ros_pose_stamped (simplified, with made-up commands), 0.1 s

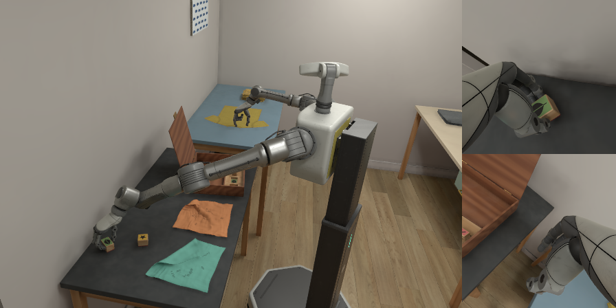R 696 -456 195, -14 5 -99, 83 55 -9, 34, tips 13 16 134, 16 85 135, 7 47 80, -11 43 71. L 693 671 30, 0 0 -100, -32 -95 0, 32, tips 14 -24 134, 25 -73 135, 7 -73 136, -11 -72 131. Base. Camera -367 1445 1118, 45 -76 -46, -85 -53 4
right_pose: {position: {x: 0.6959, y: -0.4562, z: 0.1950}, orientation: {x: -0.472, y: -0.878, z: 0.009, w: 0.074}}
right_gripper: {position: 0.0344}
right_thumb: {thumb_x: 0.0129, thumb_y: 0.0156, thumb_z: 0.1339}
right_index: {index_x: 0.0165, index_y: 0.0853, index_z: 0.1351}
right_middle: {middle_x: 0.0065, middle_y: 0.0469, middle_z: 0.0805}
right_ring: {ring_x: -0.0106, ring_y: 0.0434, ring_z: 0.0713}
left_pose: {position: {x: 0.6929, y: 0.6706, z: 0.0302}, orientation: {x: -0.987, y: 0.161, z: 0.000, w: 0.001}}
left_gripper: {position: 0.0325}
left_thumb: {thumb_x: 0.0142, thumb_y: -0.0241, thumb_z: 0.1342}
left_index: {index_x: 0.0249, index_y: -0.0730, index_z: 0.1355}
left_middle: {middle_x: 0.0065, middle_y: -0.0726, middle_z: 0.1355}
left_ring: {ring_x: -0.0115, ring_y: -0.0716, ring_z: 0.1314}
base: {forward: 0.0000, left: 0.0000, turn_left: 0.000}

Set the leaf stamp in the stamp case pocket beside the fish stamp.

right_pose: {position: {x: 0.6960, y: -0.4560, z: 0.1950}, orientation: {x: -0.472, y: -0.878, z: 0.009, w: 0.074}}
right_thumb: {thumb_x: 0.0119, thumb_y: 0.0157, thumb_z: 0.1338}
right_index: {index_x: 0.0165, index_y: 0.0854, index_z: 0.1351}
right_middle: {middle_x: 0.0065, middle_y: 0.0469, middle_z: 0.0807}
right_ring: {ring_x: -0.0106, ring_y: 0.0434, ring_z: 0.0720}
left_pose: {position: {x: 0.6929, y: 0.6705, z: 0.0301}, orientation: {x: -0.987, y: 0.161, z: 0.000, w: 0.000}}
left_gripper: {position: 0.0171}
left_thumb: {thumb_x: 0.0152, thumb_y: -0.0361, thumb_z: 0.1322}
left_index: {index_x: 0.0248, index_y: -0.0700, index_z: 0.1345}
left_middle: {middle_x: 0.0065, middle_y: -0.0706, middle_z: 0.1345}
left_ring: {ring_x: -0.0115, ring_y: -0.0706, ring_z: 0.1314}
